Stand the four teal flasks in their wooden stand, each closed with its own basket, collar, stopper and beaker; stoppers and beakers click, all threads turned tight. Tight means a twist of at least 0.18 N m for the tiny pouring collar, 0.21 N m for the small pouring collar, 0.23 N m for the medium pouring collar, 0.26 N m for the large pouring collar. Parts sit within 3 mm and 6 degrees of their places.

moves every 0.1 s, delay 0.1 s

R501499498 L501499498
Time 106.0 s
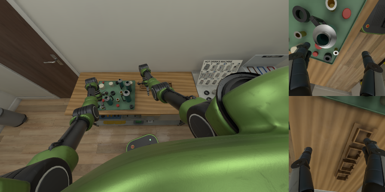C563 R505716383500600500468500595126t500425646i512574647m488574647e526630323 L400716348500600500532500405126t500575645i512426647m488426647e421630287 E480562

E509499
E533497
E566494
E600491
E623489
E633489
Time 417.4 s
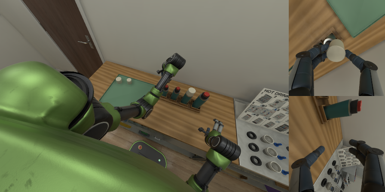C558 R609659289553546571528411537062t500460646i512539647m488539647e537655194 L544648379500600501463500593036t500526644i512473646m488474647e499638311 E531558

L509508493
L501508498
L499505499
hold
hold
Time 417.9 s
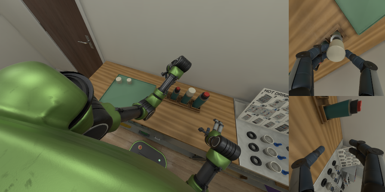C558 R609659289553546571528411537062t500460646i512539647m488539647e537655194 L548650377500600501464499593036t500526644i512473646m488474647e500638309 E531558

hold
hold
L499500500
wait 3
L499504500498500499500
L499509500497500498500t500473490
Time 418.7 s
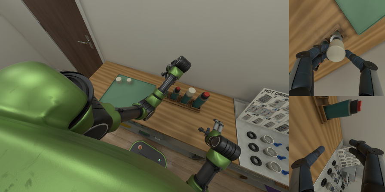C558 R609659289553546571528411537062t500460646i512539647m488539647e537655194 L548650377500600501464500593036t500526644i512473646m488474647e500638309 E531558

L499513500497500498500
L499515500
L499515500
L499515500
L499515499
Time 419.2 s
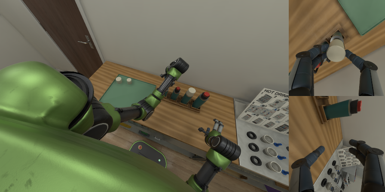C558 R609659289553546571528411537062t500460646i512539647m488539647e537655194 L548656377502600497464503593036t500526644i512473646m488474647e498639309 E531558

L499516499
L499515499
L499513499
L499512500
L499511499
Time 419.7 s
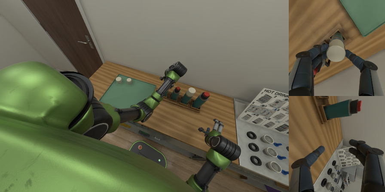C558 R609659289553546571528411537062t500460646i512539647m488539647e537655194 L548663377502600497464503593036t500526644i512473646m488474647e496641307 E531558

L499510499
L499512499
L499514499
L499516499t500473489i500522493m500522493
L498516499
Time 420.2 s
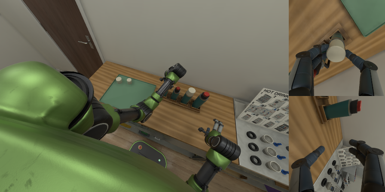C558 R609659290553546571528411536062t500460646i512539647m488539647e538655195 L549665378503600498464503593035t500526644i512473646m488474646e496642308 E531558

L498515499
L498509499
L498502499
L499498499
L499496499
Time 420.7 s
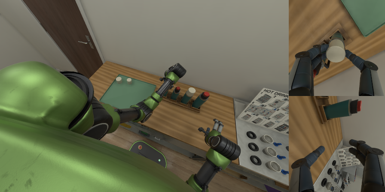C558 R609659290553546571528411536062t500460646i512539647m488539647e538655195 L549665378503600498464503593035t500526644i512473646m488473646e496642308 E531558

L499495499
L498495499
hold
L499497499
L499498499
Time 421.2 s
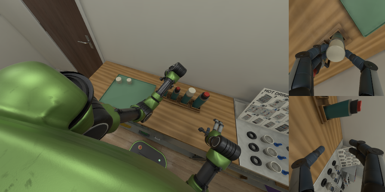C558 R609659289553546571528411537062t500460646i512539647m488539647e537655194 L548664377502600497464503593036t500525644i512472646m488473646e496641307 E531558

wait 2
L499500499t500486496i500512497m500512497
L499502499t500500499i500501500m500501500
L499501499t500501500i500499500m500499500
L499498499t500502500i500497500m500497500
L499488499t500502500i500496500m500496500
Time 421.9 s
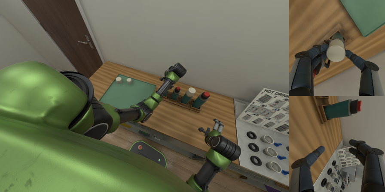C558 R609659289553546571528411537062t500460646i512539647m488539647e537655194 L548664377502600497464503593040t500528644i512471646m488471647e496642307 E531558

L498479500t500508501i500492500m500491500
L488473505t500517501i500486500m500486500
L474474512t500515501i500488500
L456483521
L442494528500499500500
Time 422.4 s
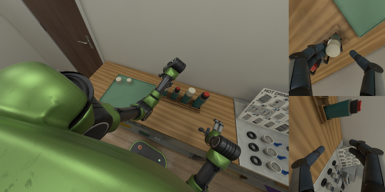C558 R609659289553546571528411537062t500460646i512539647m488539647e537655194 L541655381502600498464503593070t500544645i512457647m488457647e494640310 E531558

L433504531500498501500
L430509532501498501500
L430511532501498501500
L431512533501498501500
L431512532501498501500
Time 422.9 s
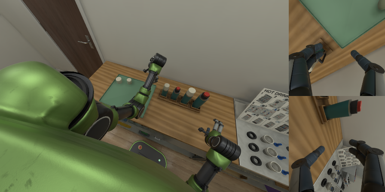C558 R609659289553546571528411537062t500460646i512539647m488539647e537655194 L512658396502600498462503592072t500545645i512456646m488456647e481644314 E531558

L431512532501498501500
L431512532
L431513532501498500500
L432516532
L434521531502499501500
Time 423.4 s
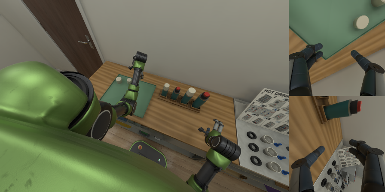C558 R609659289553546571527411537062t500460646i512539647m488539647e538655194 L485663409501600498459502591072t500545645i512456646m488456647e472644318 E531558

L439530528502501501500
L447538524502502501500
L462542516501504501500
L477540509501505501500
L490532503
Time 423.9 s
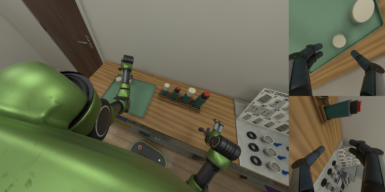C558 R609659289553546571527411537062t500460646i512539647m488539647e538655193 L462680421500600499463501593072t500545645i512456646m488456647e462643321 E531558

L497522500
L500512499
hold
hold
hold
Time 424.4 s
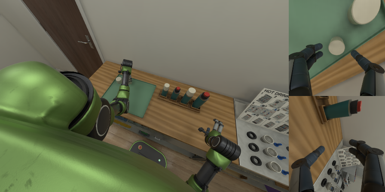C558 R609659289553546571527411537062t500460646i512539647m488539647e538655194 L460686421500600500464500593072t500545645i512456646m488456647e461644320 E531558

hold
L501499499
hold
hold
L500499499
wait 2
L499506499t500494500i500505500m500505500
L499513499
L499519499i500505500
L500520499t500495500i500505500m500505500
